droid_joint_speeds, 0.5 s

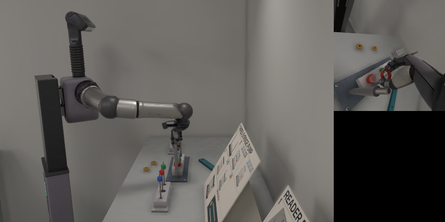R joints 119 92 53 85 -53 -82 -92, 377 -408 132, -1 0 -100, 18 98 0, 28, tips 12 19 105, 20 60 105, 5 60 105, -8 33 55. Torso joints 807. Base. Camera -221 -1709 604, 39 90 -21, 91 -40 -4

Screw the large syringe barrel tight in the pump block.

[0.11, 0.33, 0.07, 0.30, -0.24, 0.33, 0.70, 0.88, 0.000, 0.013, -0.004, -0.002, -0.006, -0.001, 0.000, -0.005, -0.001, 0.000, 0.001, -0.004, 0.000, 0.000, 0.000, 0.000]
